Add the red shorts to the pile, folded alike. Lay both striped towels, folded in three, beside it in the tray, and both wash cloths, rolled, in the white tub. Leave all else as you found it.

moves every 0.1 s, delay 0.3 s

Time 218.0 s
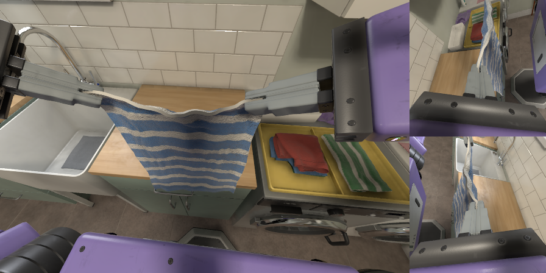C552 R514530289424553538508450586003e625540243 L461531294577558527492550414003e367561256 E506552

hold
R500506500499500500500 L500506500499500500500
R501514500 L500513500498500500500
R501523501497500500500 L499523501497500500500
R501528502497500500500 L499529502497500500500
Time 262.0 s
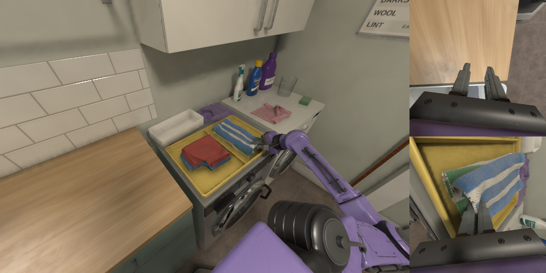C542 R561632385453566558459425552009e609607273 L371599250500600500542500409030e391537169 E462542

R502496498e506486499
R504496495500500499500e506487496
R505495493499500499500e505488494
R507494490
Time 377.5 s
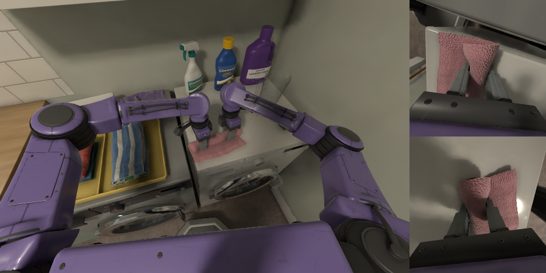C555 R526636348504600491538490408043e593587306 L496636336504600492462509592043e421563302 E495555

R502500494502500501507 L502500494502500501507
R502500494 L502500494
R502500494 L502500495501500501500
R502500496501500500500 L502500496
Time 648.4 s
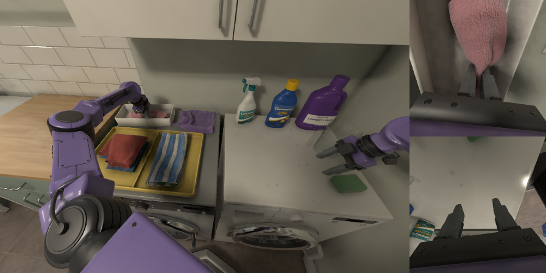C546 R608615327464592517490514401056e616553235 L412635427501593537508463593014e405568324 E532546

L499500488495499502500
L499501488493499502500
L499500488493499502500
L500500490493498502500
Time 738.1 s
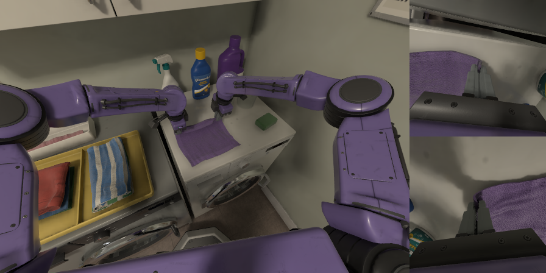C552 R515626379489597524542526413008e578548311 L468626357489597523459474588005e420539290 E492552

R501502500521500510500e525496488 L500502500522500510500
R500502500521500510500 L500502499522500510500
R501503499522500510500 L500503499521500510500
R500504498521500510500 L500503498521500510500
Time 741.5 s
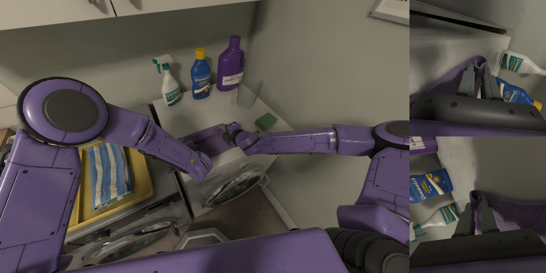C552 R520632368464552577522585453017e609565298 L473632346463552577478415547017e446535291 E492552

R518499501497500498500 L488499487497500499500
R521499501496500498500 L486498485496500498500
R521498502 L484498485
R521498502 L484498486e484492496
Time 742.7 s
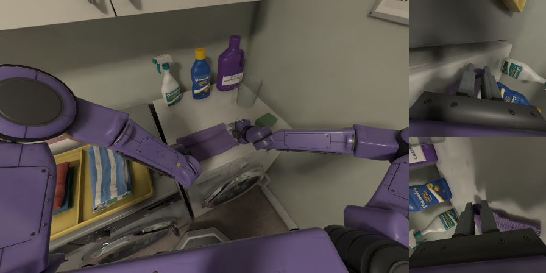C552 R530631369465557574524582448017e615562292 L466632339465557574475418552017e439531289 E492552

R493483500484500492503 L505483505484500492507
R491485500481500491500e471457513 L506485508482500491500
R488489500480500491500 L508490509480500490500
R485494500480500491500 L510494512480500490500
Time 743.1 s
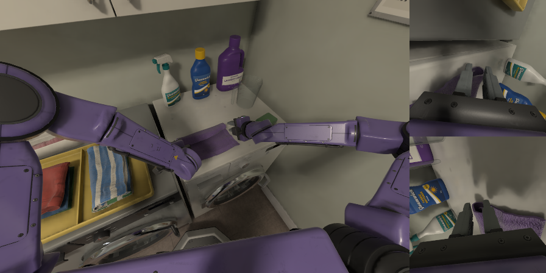C552 R529627370469569565530572437026e611554294 L467627340469569565471428563026e431528286 E492552

R482496500480500491505 L511496514480500490505e477515505
R480497500480500490500 L512497516480500491500e482519509
R478497499479500491500 L512498516480500490500
R477499499479500491500 L512499516480501490500
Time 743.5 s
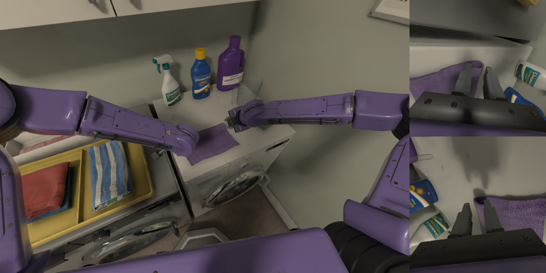C552 R525625370477583550536555425031e599542299 L470625343476584549464445575031e422530286 E492552

R478500499479500491504 L512500516480501490504
R480501499479500491500 L511501514480501491500
R483502500479500491500 L510502513480500491500
R485504500480500491500 L508504511481500490500
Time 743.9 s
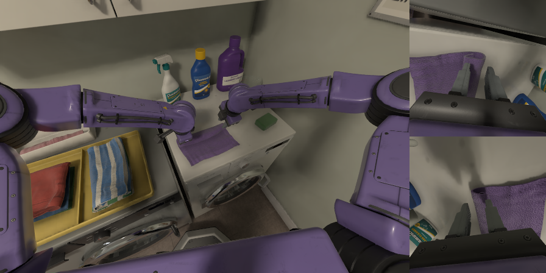C552 R517625370488596527541529414035e586539306 L474625349487596526459471587035e418538290 E492552

R486506501480500491504 L507506511481500490504
R487509501480500491500 L506509510481500490500
R487510501481500492500 L505510510481500491500e515535514
R490510501483500493500 L504510508483500492500
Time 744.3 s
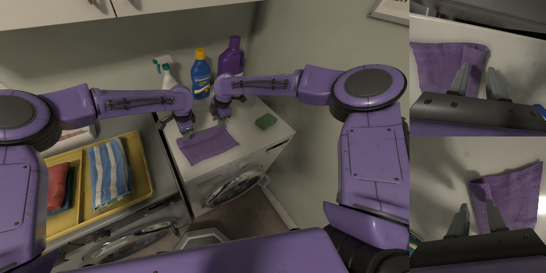C552 R513626370498600507543507410039e571543312 L477626353497600506457493590039e420546294 E492552

R493508501487500494500 L503509506486500494500
R496505501492500496500 L502506503492500496500
hold
hold
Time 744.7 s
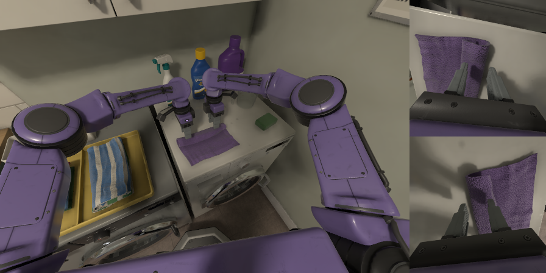C552 R509629370506599486542485411039e557552315 L478629355506599486458515589039e425556298 E492552

hold
hold
hold
R500502500 L499502501
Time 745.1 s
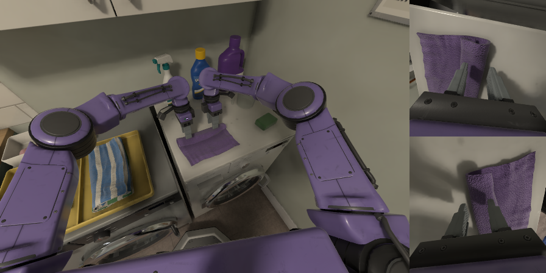C552 R509629371508598483542481411039e554554316 L478630356508598483458519589039e426558299 E492552

R500505500 L500505500
R500509500 L500509500500499500500
R500512501500499500500 L500512500
R500514501 L500513500
R499514501 L500514500500499500500
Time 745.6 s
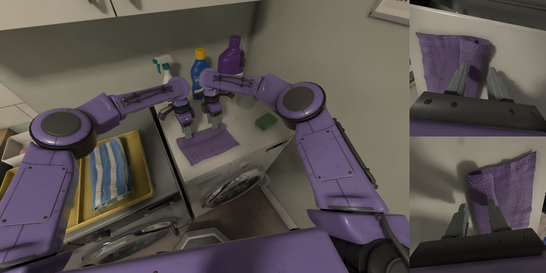C552 R509631371508598483542481411039e554555316 L478631356508598483458519589039e426559299 E492552

R499512501500499500500 L500512499
R499509500500499500496 L500510499500499500496
R500506499499499500500 L500506499499499499500
R501502498498500499495 L501503498498500499493
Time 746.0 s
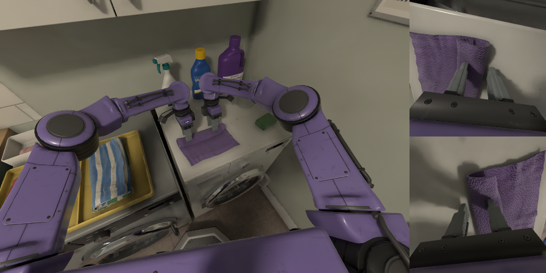C552 R509636371508598483543481412037e553557317 L478636356508598483457519588039e427561299 E492552

R502500497497500498500 L501501497497500498500
R501500497496500498494 L502501496496500498493
R502500496495500498500 L502500496495500498500
R502500496495500498495 L502500496495500498495
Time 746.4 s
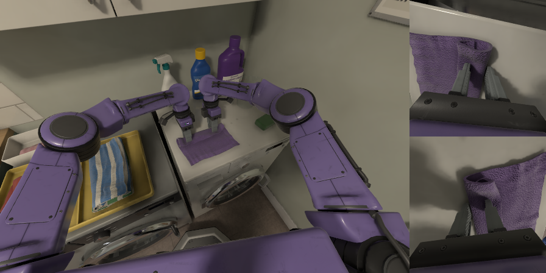C552 R509637371510598481543478412024e552559317 L479637355510598481457522588024e427562299 E492552

R502500496495500498500 L502500496495500498500
R502500497496500498495 L501500497496500498495
R501500497497500498500 L501500497497500498500
R502499497497500498493 L501500497497500499493
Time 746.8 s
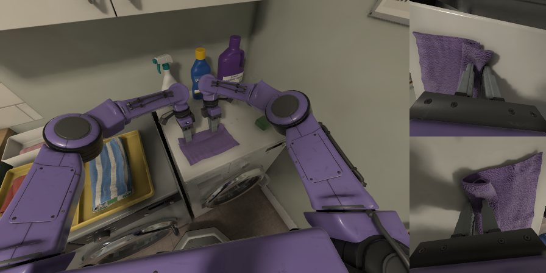C552 R510637369512596475543473414014e550561317 L479637354512596475457528586014e428563300 E492552

R502499496498500499493 L502500496498500499493
L502499496
R502499498
hold
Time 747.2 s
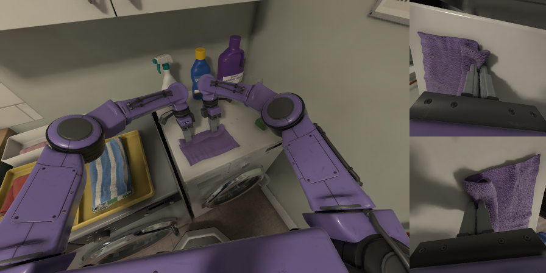C552 R510636368513595472542469415006e548562317 L480636353513595473458530585007e428564300 E492552

hold
R500500500
hold
hold
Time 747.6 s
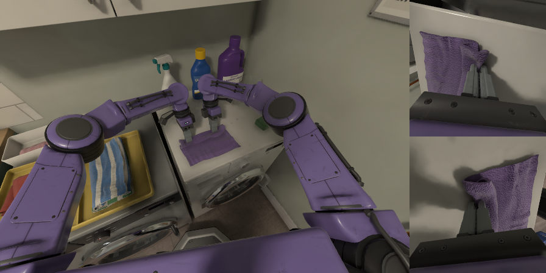C552 R510636368513595472542469415006e549561317 L480636353514595472458531585007e428564300 E492552

R500497500504500501500 L499497500504500502500
R500493501508500503500 L499494500508500504500
R501489500513500506500e534472497 L499490499513500506500
R502487499516500508500e542469494 L500487498516500508500
R503487496519500509500 L501487495519500509500e487471492
R504488493519500510500 L503488493519500510500
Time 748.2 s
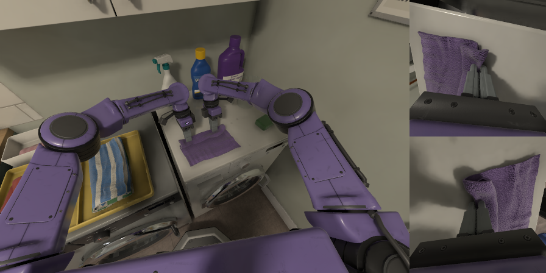C552 R510635368511597479543476413006e554556316 L480635353511597479457523587006e426560299 E492552

R505491490519500510500 L505491490519500509500
R506493488518500509495 L505493488518500509500
R507496487517500509500 L506496487517500509500
R507498487516500508500 L506499486516500508500
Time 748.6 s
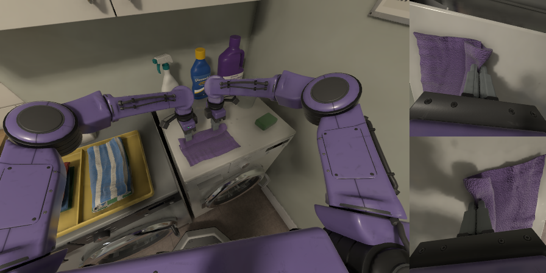C552 R512630366499600503544503410006e569546313 L481630350499600503455497589006e423550296 E492552

R507500487515500508500 L506500487515500508500
R507501487515500507500 L506501487515500507500e513480493
R506502487516500507500e524489485 L506501487515501508500e517481493
R506502487516500507500 L506502487516500508500e521481493
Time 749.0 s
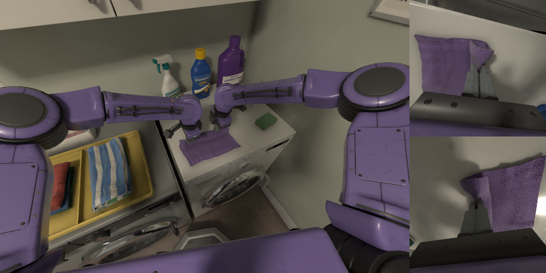C552 R514630362491598520543522412004e580539308 L483630347490598520456478587006e425541293 E492552

R506502487517500508500 L506502487517500509500e528481492
R507503488518500509500 L506503487518500509500
R506505488519499509500 L506504488519500509500
R505505488519499509500 L505505489518500509500
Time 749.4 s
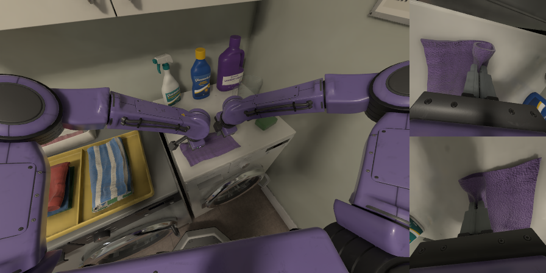C552 R516631358481590539539543419004e587536303 L485631342481590539460456581006e432535291 E492552

R504504490517499508500 L504505490516500508500
R503503493514500507500 L503504493513500506500
L502502495508500504500
hold
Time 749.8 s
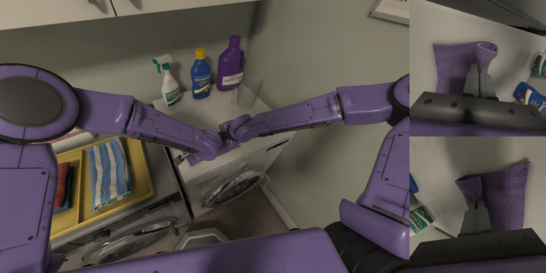C552 R518632354474580554536560428004e596539300 L486632339473579555465439571006e445530288 E492552

hold
R500500500501500500500
R500500500
hold
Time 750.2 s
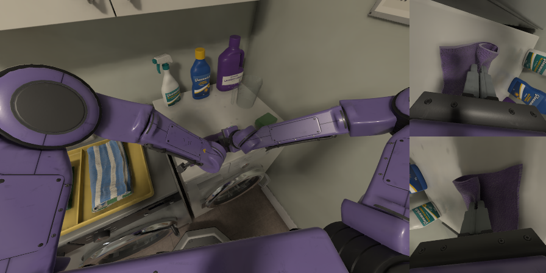C552 R518632353471575560533566433004e600543299 L487632338471574560467433567006e450529286 E492552

hold
R502500497497500498500 L501501496497500499500
R503501493493500496500 L503501493492500497500
R504501492487500494500 L504501492487500494500e474504507
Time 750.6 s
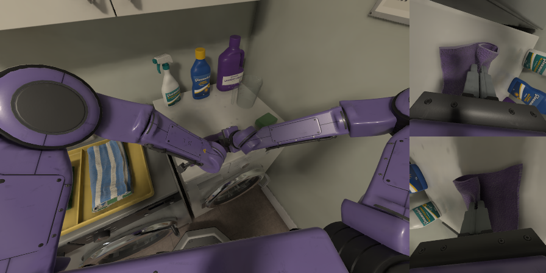C552 R518633353471574560533567433004e600543299 L487632338471574560467433567006e450529286 E492552

R504501493483500492516 L503500492483500491514
R503500494481500491500 L503501493481500490500
R502500494482500491514 L502502494481500490528
R503501492481500491500 L504503492481500491500
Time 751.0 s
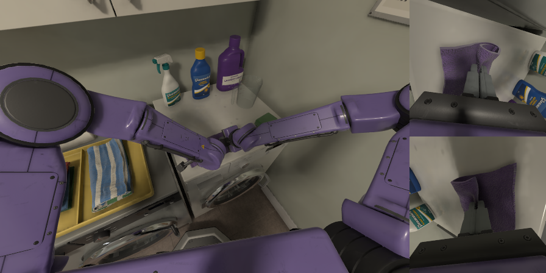C552 R519633351476584548537554425020e595537299 L488633335476584548463446575018e444530288 E492552

R504502490480500490514 L505503490480500491514
R505503488480500491500 L507502488481500491500
R505503486481500492500 L506502488482500491500e477518508
R505502485486500494500 L506502487486500493500
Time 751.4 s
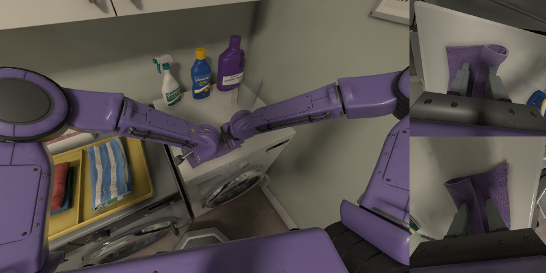C552 R521633349485593532542535416048e587531299 L489633333484594531459465584048e434534290 E492552

R506501485490500495500 L506502487491500495500
R506501486 L506501487495500497500
R506500488497500499503 L506501489498500499503
L504501492
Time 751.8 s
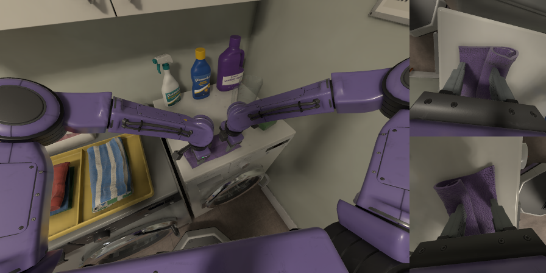C552 R523634344493599515544516412048e586532301 L492634328493599514457484589048e428539292 E492552

hold
hold
hold
hold
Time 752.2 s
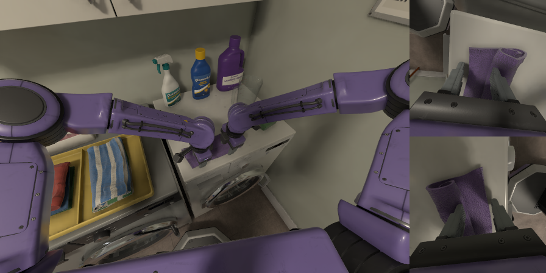C552 R524634341494599512544514411051e586531300 L493635326494599513456486589051e428539293 E492552

hold
R499498502501500500500 L498497501500499500500
R498495504501499500500 L497495502501498500500
R496492509502498501500 L494492504
R495491512502497501506 L492491506502497501506
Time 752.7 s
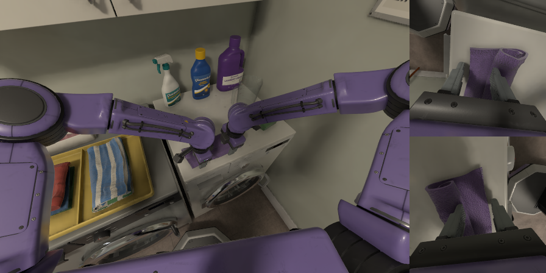C552 R524634341494599513544514411051e586531300 L493634326494599513456486589051e428538292 E492552

R493492515501497500500 L491492509501497501500
R492495516499498499518 L491494512499497500520
R490497519495499497500 L490497516495498497500
R489499521491499495510 L488499519491499495510e483519506
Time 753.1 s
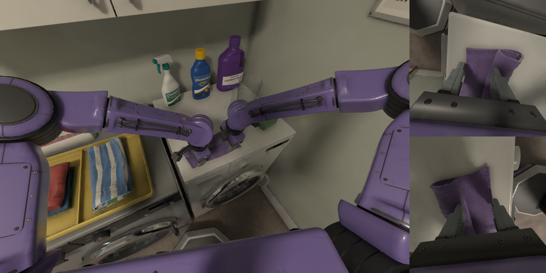C552 R522632345493599514546516413057e586531300 L491632327493599514454484587057e427537291 E492552

R489500519489499494500 L489500519489500494500
R491502514489500495500 L491502515489500494500
R495507508492500496500 L495507509492500496500
R498512503495500497500 L498512503495500497500
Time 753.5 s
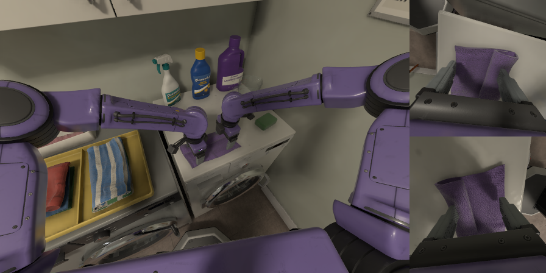C552 R519631351497600506548507413081e579534305 L487631333497600506452493587081e423541292 E492552

R500515500496500498500 L500516500496500498500
R500516500497500498487 L500516500497500498487
R499511502497500499500 L499511502497500498500
R498507504498500499479 L498507504498500499487
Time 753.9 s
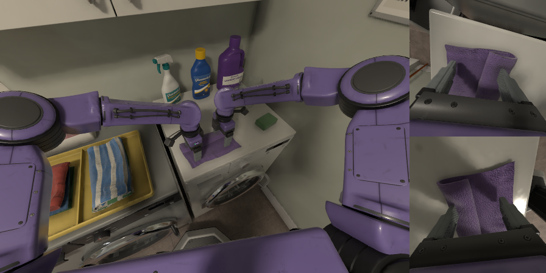C552 R518635353502600497548497412081e574538309 L486635335501600497452503588080e421546294 E492552

R497504506498500499500 L497505506498500499500
R496504508498500499493e494509505 L496505508497500499493
R495504509498500499500 L495505510
R495503509497500499494 L494504510497500499494
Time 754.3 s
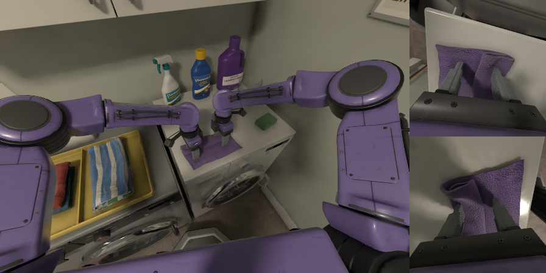C552 R517636355503600496548495412048e572540311 L485636337502600496452505587048e421548296 E492552

R495504509 L495505509497500499500
R496503509498500499495 L495505508497500499495
R496504509498500499500 L495505509
R496504509498500499495 L494505509498500499497
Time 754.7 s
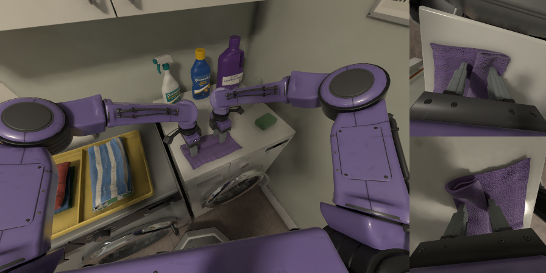C552 R516636357503600493548493413041e570543312 L484636339503600494452507587041e420550296 E492552

R496504510497500499500 L494505510498500499500
R495503510497500498500 L494505510497500498497
R495504511497500498500 L494505510e498512503
R494504511497500498500 L494505510496500498500
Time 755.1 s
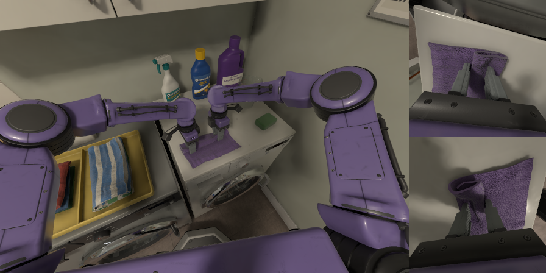C552 R514636360504600492548490413030e567545314 L483636342505600492452509587032e420551297 E492552

R495504510 L494505510
R496504509498500499500 L495505509497500499500
R497504506498500499500 L496505507
L497505504498500500503
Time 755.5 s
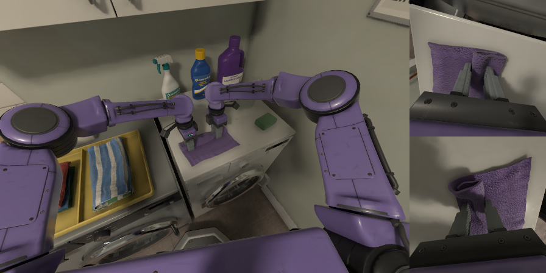C552 R512636363506599488548487413030e563547315 L481636345507599489452513587028e420554297 E492552

hold
hold
R500504502
hold
